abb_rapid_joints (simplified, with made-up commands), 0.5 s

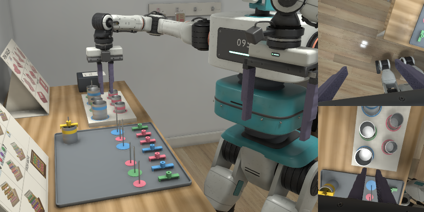R joints 88 100 -79 113 -87 98 -52, 309 -501 939, 0 -1 -100, -91 41 0, 24. L joints 110 58 -81 117 -68 107 -116, 362 247 1056, 0 0 -100, 0 -100 0, 128. Torso joints 328. Base. Camera 991 607 1351, -61 -71 -35, -76 65 -1
T_ROB_R: MoveAbsJ [87.6,100.0,-79.3,113.3,-86.8,97.7,-52.0], v10, fine, tool0;
T_ROB_R: g_MoveTo 24.4;
T_ROB_L: MoveAbsJ [110.2,57.8,-81.4,117.2,-67.8,107.4,-116.4], v10, fine, tool0;
T_ROB_L: g_MoveTo 128.0;
Set_torso [328.2];
Set_base [0.0,0.0,0.0];

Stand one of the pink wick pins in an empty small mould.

T_ROB_R: MoveAbsJ [85.2,83.9,-76.6,121.4,-85.9,97.7,-27.9], v300, fine, tool0;
Set_base [-0.1,0.0,0.0];
